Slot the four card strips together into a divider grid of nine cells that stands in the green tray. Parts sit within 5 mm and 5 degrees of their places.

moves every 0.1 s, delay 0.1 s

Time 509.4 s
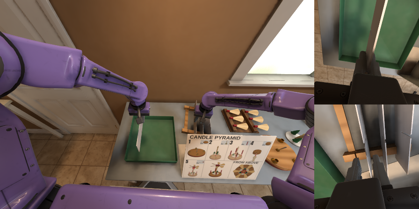C550 R567654342500600500597500477026e602547286 L478625325500600500600500498006e445511275

hold
hold
hold
R501512497
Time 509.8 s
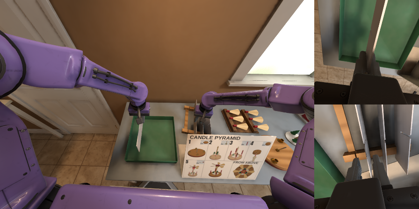C550 R568654342500600500597500477026e600545287 L478626325500600500600500498006e446511275

R501524496
R501538496
R501542498
R500542499
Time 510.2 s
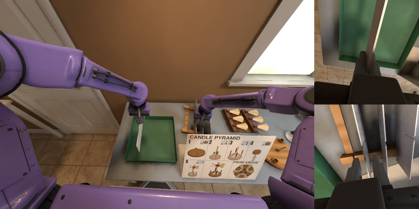C550 R568661341500600499597500477026e599548289 L478626325500600500600500498006e446511276

R500536499
R499523500
R500511500
R500502500501500500500
